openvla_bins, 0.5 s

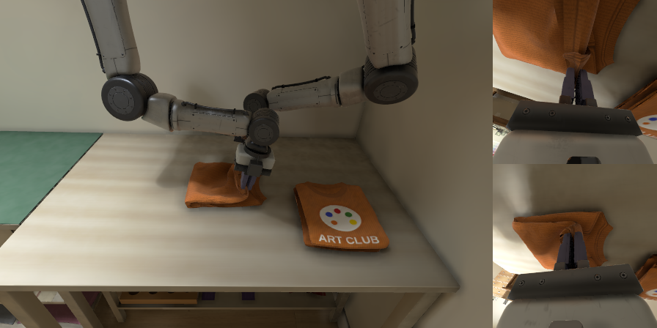R -6 -34 835, -25 80 55, 97 17 18, 4. L 1 50 715, -25 80 54, 97 17 18, 7. Base. Camera 1308, 3 -82 -57

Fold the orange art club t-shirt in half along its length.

135 140 137 127 120 139 16 135 141 137 128 121 138 0 128 128 128
